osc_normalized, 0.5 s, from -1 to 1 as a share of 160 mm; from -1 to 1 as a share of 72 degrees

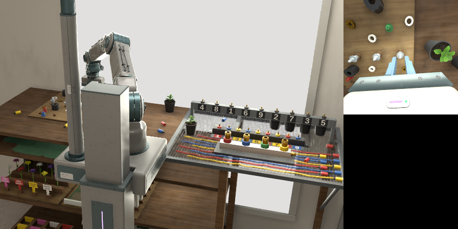R 608 383 74, 0 -1 -100, 0 -100 1, 22. Base. Camera -1424 -541 962, 89 22 -40, 25 -97 3

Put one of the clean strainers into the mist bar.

[0.007, 0.005, -0.092, 0.000, 0.000, 0.000, 0.59, 0.000, 0.000, 0.000]
